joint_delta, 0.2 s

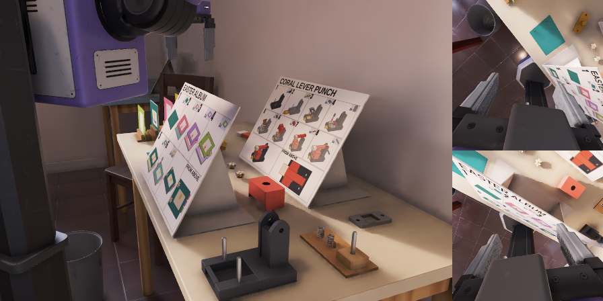R joints 170 27 35 133 -14 -70 73, 333 -132 1134, 0 0 -100, 0 -100 0, 94. L joints 162 21 25 106 -5 -80 54, 462 184 1176, 0 0 -100, 0 -100 0, 94. Torso joints 820. Base. Camera -472 -654 1190, 84 45 -30, 47 -88 -1

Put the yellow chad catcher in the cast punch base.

R503503498503500499500500 L502500501502500500501500 B500500431
